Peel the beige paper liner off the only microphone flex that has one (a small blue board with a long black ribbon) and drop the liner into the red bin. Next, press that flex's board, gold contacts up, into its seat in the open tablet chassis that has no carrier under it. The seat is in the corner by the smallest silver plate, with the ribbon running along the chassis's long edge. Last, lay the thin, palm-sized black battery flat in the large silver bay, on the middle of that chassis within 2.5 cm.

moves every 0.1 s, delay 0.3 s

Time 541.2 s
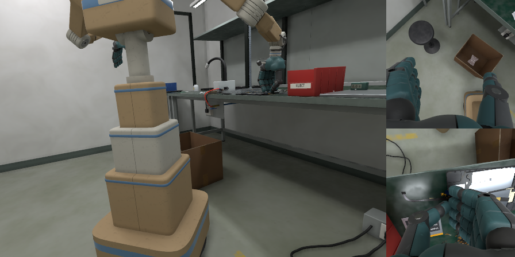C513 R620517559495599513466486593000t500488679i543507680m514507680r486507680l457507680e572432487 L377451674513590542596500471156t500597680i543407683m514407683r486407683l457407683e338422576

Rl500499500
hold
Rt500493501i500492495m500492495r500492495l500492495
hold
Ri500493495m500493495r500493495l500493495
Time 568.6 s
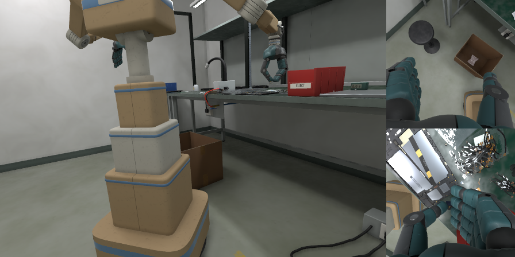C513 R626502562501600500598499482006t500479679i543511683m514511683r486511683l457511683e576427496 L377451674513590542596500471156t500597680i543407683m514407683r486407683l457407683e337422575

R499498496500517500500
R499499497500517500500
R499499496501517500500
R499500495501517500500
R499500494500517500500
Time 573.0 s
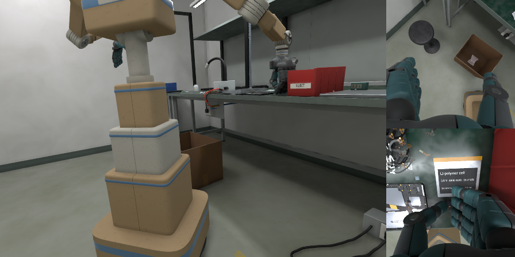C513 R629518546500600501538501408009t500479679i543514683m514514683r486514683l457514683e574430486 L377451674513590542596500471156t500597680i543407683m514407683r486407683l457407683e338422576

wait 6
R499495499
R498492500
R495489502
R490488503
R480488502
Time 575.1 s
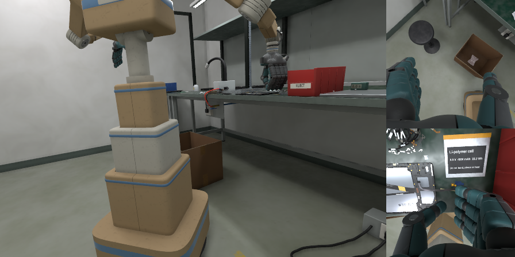C513 R616513546499600501538501408019t500476680i543521684m514521684r486521684l457521684e573431476 L377451674513590542596500471156t500597680i543407683m514407683r486407683l457407683e338422576

R502503526498498502500
R501504515
R499504507
hold
hold
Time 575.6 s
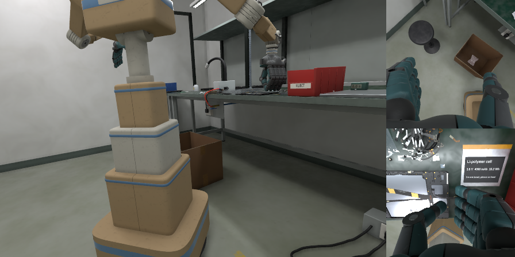C513 R618515558495600498541500409019t500476680i543521684m514521684r486521684l457521684e571432494 L377451675513590542596500471156t500597680i543407683m514407683r486407683l457407683e338422576

hold
hold
R499499500
R499500499
R499501499
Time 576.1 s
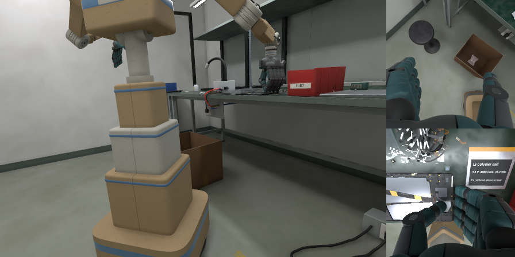C513 R618516560495600498541500409019t500476680i543521684m514521684r486521684l457521684e571433497 L377451674513590542596500471156t500597680i543407683m514407683r486407683l457407683e337422575

R499502499
R499501499
R499498499
hold
hold
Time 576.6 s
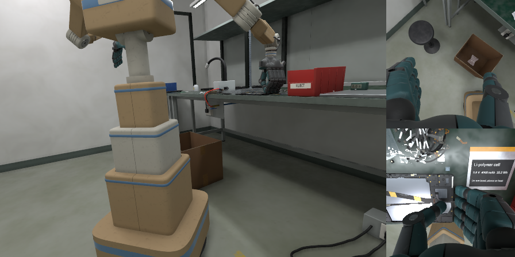C513 R618517560495600498541500409019t500476680i543521684m514521684r486521684l457521684e570433498 L377451674513590542596500471156t500597680i543407683m514407683r486407683l457407683e337422575

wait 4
R500499499t500499501
hold
Rt500498501
R499500499
hold
Rt500498500
hold
R499500498501500501500
R499500498503500501500
R500500497503500501500
R499500497503500501500
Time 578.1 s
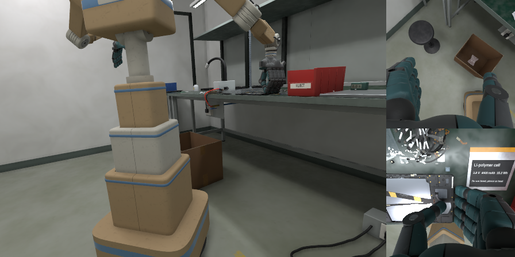C513 R618517560495600498541500409020t500476680i543521684m514521684r486521684l457521684e570433498 L377451674513590542596500471156t500597680i543407683m514407683r486407683l457407683e338422576

R499500498
hold
hold
hold
R499500499501500501500t500500501
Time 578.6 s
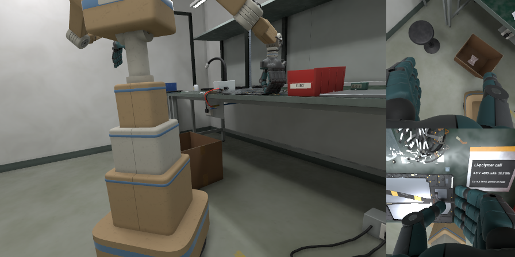C513 R618518560493600503541505409021t500475680i543521684m514521684r486521684l457521684e571433495 L377451674513590542596500471156t500597680i543407683m514407683r486407683l457407683e337422575

R499500499502500501500
R499500498502500501500
R499501498502501501500
hold
R499500498500500500500t500499500
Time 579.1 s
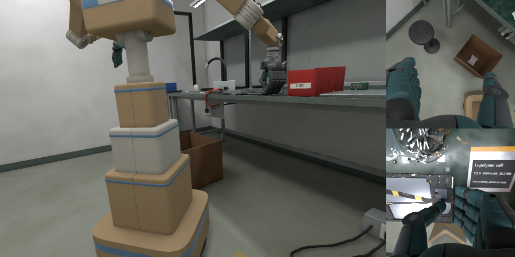C513 R618518560492600504541507409020t500475680i543521684m514521684r486521684l457521684e571432495 L377451674513590542596500471156t500597680i543407683m514407683r486407683l457407683e338422576

hold
hold
R499497499t500505500i500494500m500494500r500494500l500494500
R499495498
R500494497496500498500t500505500
R501495496493500497500t500502500i500499500m500499500r500499500l500499500
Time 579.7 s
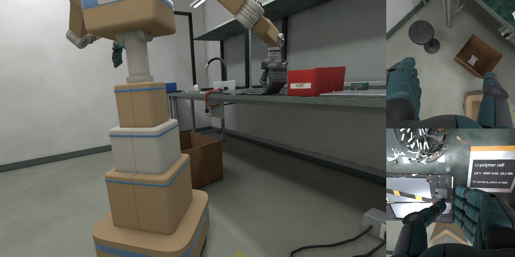C513 R618518560491599507541510409020t500475680i543521684m514521684r486521684l457521684e572432494 L377451674513590542596500471156t500597680i543407683m514407683r486407683l457407683e338422576

R500497499494500498500t500505498i500498499m500498499r500498499l500498499 L499499499
R499498499498500499500t500501500i500499500m500499500r500499500l500499500
Rt500503499i500498500m500498500r500498500l500498500
Rt500505498i500498499m500498499r500498499l500498499
Rt500501500i500501500m500501500r500501500l500501500
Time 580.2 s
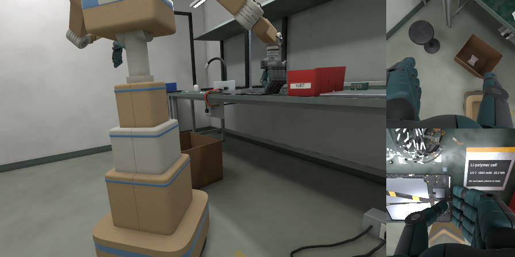C513 R619517559494600500541503409010t500480680i543516684m514516684r486516684l457516684e571432496 L377451674513590542596500471156t500597680i543407683m514407683r486407683l457407683e338422576

Rt500500501i500501500m500501500r500501500l500501500
hold
hold
hold
hold
hold
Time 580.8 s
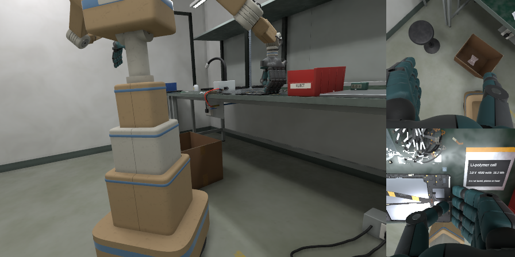C513 R619517559495600499541502409006t500482680i543514683m514514683r486514683l457514683e571432496 L377451674513590542596500471156t500597680i543407683m514407683r486407683l457407683e338422575

R499499499
R499500499
R499501499
R499502499
R499498499
Rt500499500
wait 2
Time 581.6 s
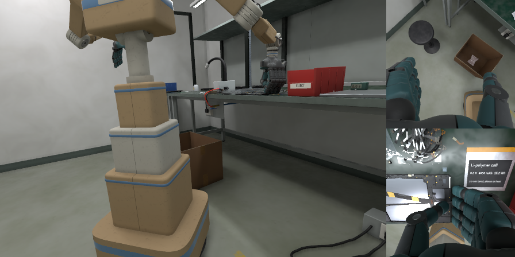C513 R619517559495600500541502409006t500483680i543515683m514515683r486515683l457515683e571432496 L377451674513590542596500471156t500597680i543407683m514407683r486407683l457407683e338422576

hold
hold
R499499499
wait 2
R499500499501500500500
R499500498502500501500
R499500498502500501500
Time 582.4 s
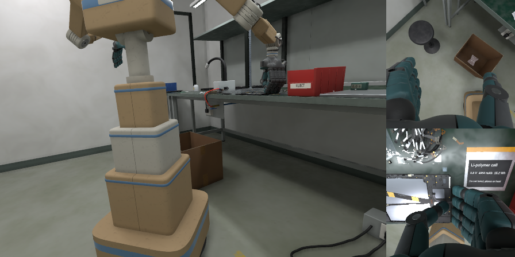C513 R619517559495600500541502409007t500482680i543515683m514515683r486515683l457515683e571432496 L377451674513590542596500471156t500597680i543407683m514407683r486407683l457407683e338422576

R500501498502500501500
Rt500499501
hold
hold
hold
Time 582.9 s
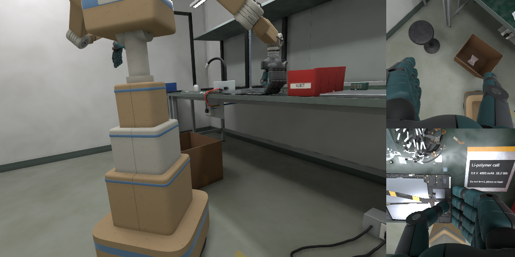C513 R619518559493600503541505409006t500483680i543515683m514515683r486515683l457515683e571432495 L377451674513590542596500471156t500597680i543407683m514407683r486407683l457407683e338422576

Rt500498501
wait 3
R500501498501500500500
R500501497503500501500t500497501
R500501497503501501500
R500501497502501501500
R499501498502500501500
Rt500497501
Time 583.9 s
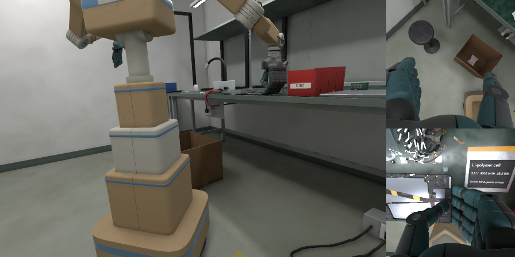C513 R619518559492599506541509409006t500482680i543515683m514515683r486515683l457515683e572432493 L377451674513590542596500471156t500597680i543407683m514407683r486407683l457407683e338422576

hold
Rt500498501
R499500499t500498501
R499499499499500500500t500498501
R498498499498500500500t500498502
R497497500496500499500
R496497500495500498500
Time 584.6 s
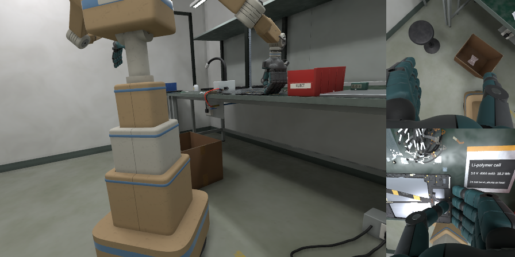C513 R619518558491599508541511409007t500482680i543515683m514515683r486515683l457515683e572432492 L377451674513590542596500471156t500597680i543407683m514407683r486407683l457407683e338422576

R496497499496500498500
hold
hold
Rt500501499
hold
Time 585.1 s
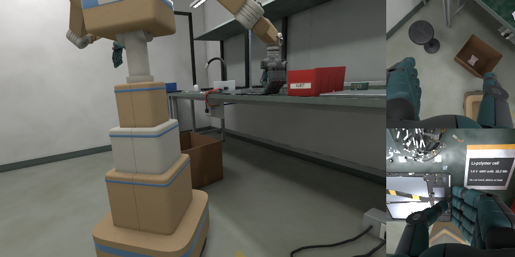C513 R618517558493600502541505409009t500480682i543515683m514515683r486515683l457515683e571432494 L377451674513590542596500471156t500597680i543407683m514407683r486407683l457407683e338422576

R499500499
R499501500t500501499
R499498499t500501499
hold
hold
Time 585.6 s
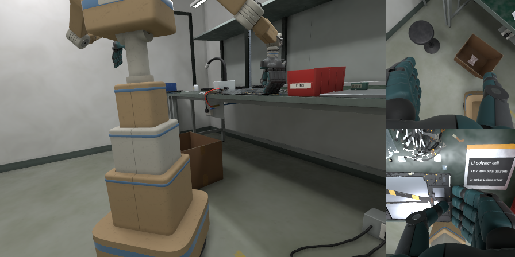C513 R618517558493600502541505409007t500482681i543515683m514515683r486515683l457515683e571432494 L377451674513590542596500471156t500597680i543407683m514407683r486407683l457407683e338422576

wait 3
R499499499
hold
R499499499
hold
hold
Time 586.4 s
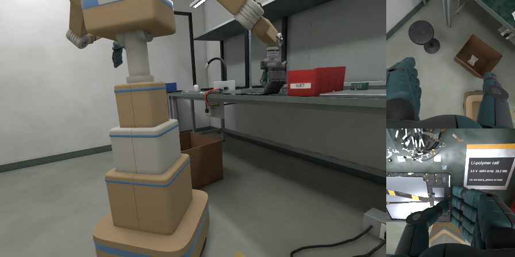C513 R618518558493600502541505409006t500483680i543515683m514515683r486515683l457515683e571433494 L377451674513590542596500471156t500597680i543407683m514407683r486407683l457407683e338422576

R500500499501500501500
R500500498503500501500t500499500
R500500498503500501500t500498501
R500500498503500501500
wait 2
R499500499
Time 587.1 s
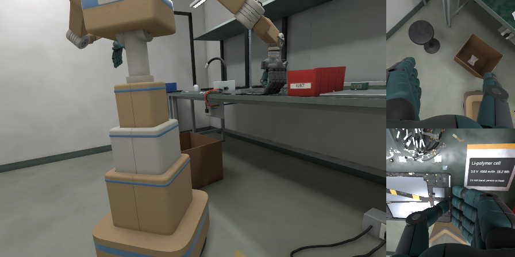C513 R618518558491599506541509409006t500483680i543515683m514515683r486515683l457515683e572432493 L377451674513590542596500471156t500597680i543407683m514407683r486407683l457407683e338422576

hold
Rt500498501
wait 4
R499497499
R498494499
R498490499
R498488498t500501500
R498491498
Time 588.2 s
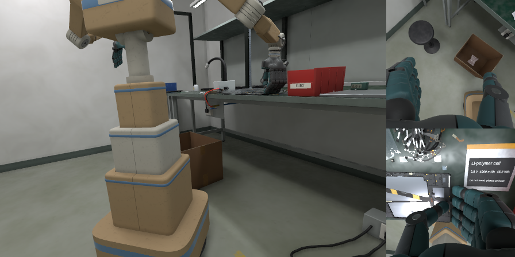C513 R618518558491599507541510409007t500482680i543515683m514515683r486515683l457515683e572432492 L377451674513590542596500471156t500597680i543407683m514407683r486407683l457407683e338422576

hold
hold
hold
R492496493
R483494486
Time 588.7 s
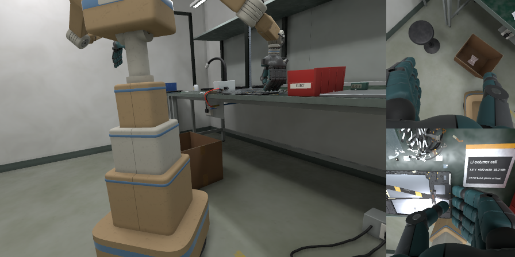C513 R618514558491599507541510409007t500482681i543515683m514515683r486515683l457515683e573431489 L377451674513590542596500471156t500597680i543407683m514407683r486407683l457407683e338422576

R477495481
R476497481
R485499488
R495499497
hold
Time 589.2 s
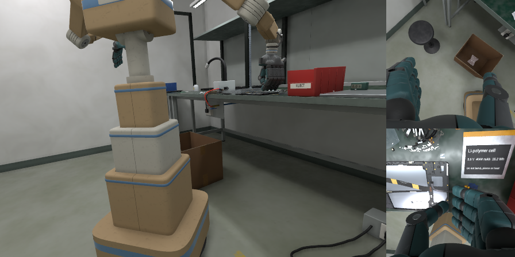C513 R612513553492599506541509409007t500482681i543515683m514515683r486515683l457515683e572432480 L377451674513590542596500471156t500597680i543407683m514407683r486407683l457407683e338422575

hold
hold
hold
R500498498
R500498498
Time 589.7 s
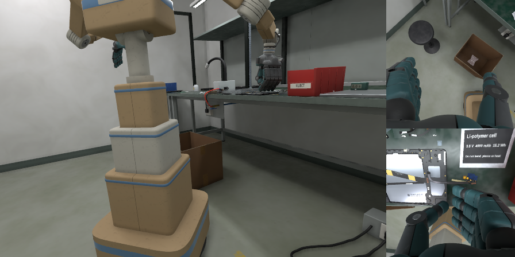C513 R608513550491599506541510409007t500482681i543515683m514515683r486515683l457515683e571432476 L377451674513590542596500471156t500597680i543407683m514407683r486407683l457407683e338422576

hold
hold
R511498497500502498500t500497499i500503500m500503500r500503500l500503500
R523498494499503496500t500494499i500506500m500506500r500506500l500506500
R528499493498502495500t500494500
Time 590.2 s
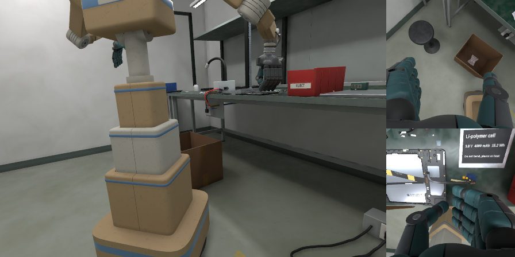C513 R609513550491599506541510409007t500482681i543515683m514515683r486515683l457515683e572432475 L377451674513590542596500471156t500597680i543407683m514407683r486407683l457407683e338422576

R527499494498502494500
R525499494498502494500
R522500495499502495500
R518501495499501497500
R514502497
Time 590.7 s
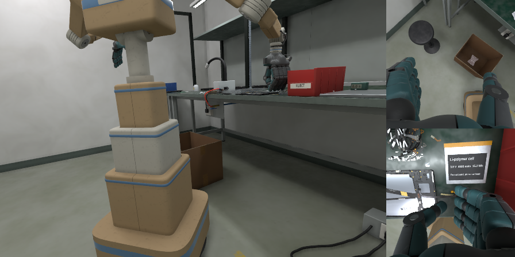C513 R622514547499600504538504407017t500477680i543520683m514520683r486520683l457520683e574430478 L377451674513590542596500471156t500597680i543407683m514407683r486407683l457407683e338422576

R508501498
hold
hold
hold
hold
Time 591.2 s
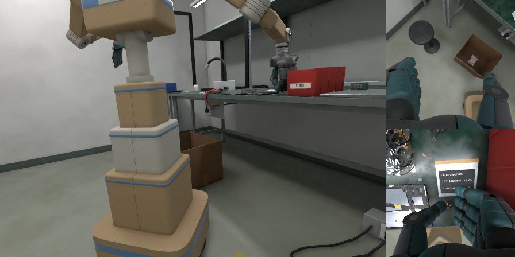C513 R630515546502600503537502407018t500476680i543520683m514520683r486520683l457520683e575429484 L377451674513590542596500471156t500597680i543407683m514407683r486407683l457407683e338422576

hold
hold
hold
R498498501
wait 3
R498501498
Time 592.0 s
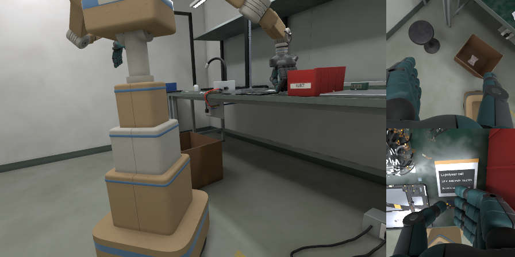C513 R630515546502600503537502407018t500476680i543520683m514520683r486520683l457520683e575429483 L377451674513590542596500471156t500597680i543407683m514407683r486407683l457407683e338422576

R497504498
R498505498
R499503499
hold
hold
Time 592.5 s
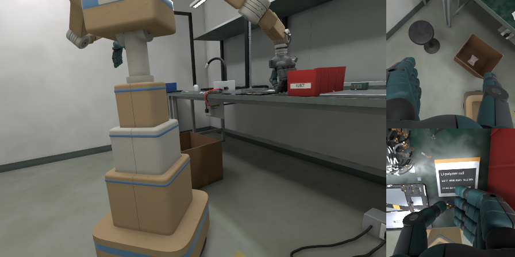C513 R629517546502600503537502407018t500476680i543520683m514520683r486520683l457520683e574430484 L377451674513590542596500471156t500597680i543407683m514407683r486407683l457407683e338422576

R499498499
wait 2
R499499499
R499501499
R499501500
R499498499
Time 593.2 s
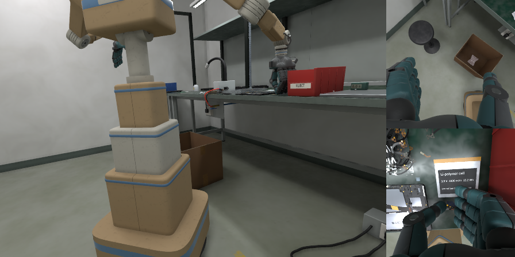C513 R629518546502600503537502407018t500476680i543520683m514520683r486520683l457520683e574430484 L377451674513590542596500471156t500597680i543407683m514407683r486407683l457407683e338422576

hold
R499498499
hold
hold
hold
Rm500501501
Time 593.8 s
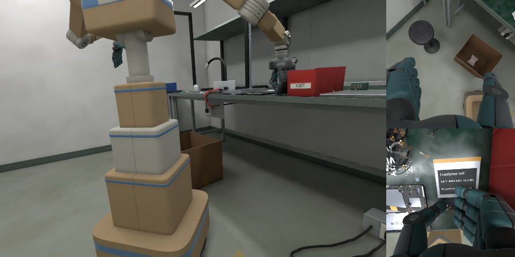C513 R629519546503600503537502407018t500476680i543520683m514520683r486520683l457520683e574430484 L377451674513590542596500471156t500597680i543407683m514407683r486407683l457407683e338422576

R499499500
R499500500
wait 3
R498499499500502500500
R497499499501503500500m500502501
R497499498501504500500
R497498498500504500500
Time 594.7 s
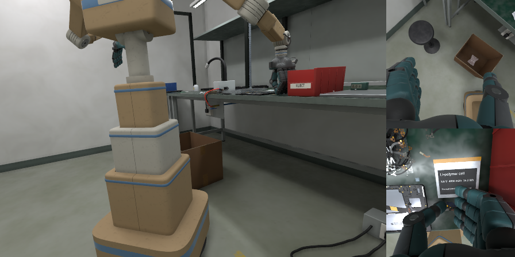C513 R629519546503600503537502407018t500476680i543520683m514520683r486520683l457520683e573430485 L377451674513590542596500471156t500597680i543407683m514407683r486407683l457407683e338422576

hold
Rm500501500
hold
hold
R499499499
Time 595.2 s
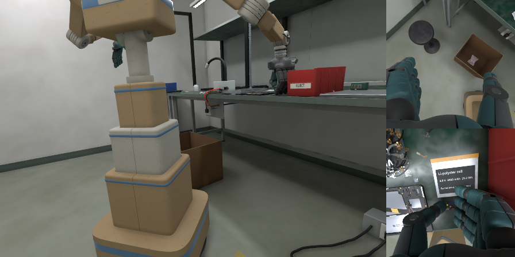C513 R629519546503600503531502405018t500476680i543521683m514521683r486521683l457521683e573431483 L377451674513590542596500471156t500597680i543407683m514407683r486407683l457407683e338422576

R499500499
R499498499
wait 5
R499499499
R499500499500501500500l500501501
hold
hold
R499502500498500500500
R498503501496500499500
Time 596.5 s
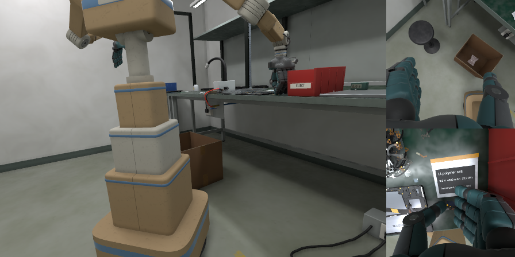C513 R629519546503600503531502405018t500476680i543520683m514520683r486520683l457520683e573431484 L377451674513590542596500471156t500597680i543407683m514407683r486407683l457407683e338422576

Ri500501501
hold
hold
hold
Rt500504500i500495500m500495500r500495500l500496500
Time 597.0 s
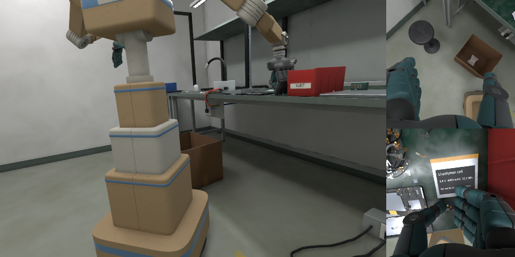C513 R629519546505600499531498405018t500477680i543521683m514521683r486521683l457521683e573431487 L377451674513590542596500471156t500597680i543407683m514407683r486407683l457407683e338422576

hold
Rl500495500
Rt500504500i500495500m500495500r500495500l500495500
Rt500504500i500495500m500495500r500495500l500495500
Rt500504500i500495500m500495500r500495500l500495500
Rt500501500i500495500m500495500r500499500l500495500
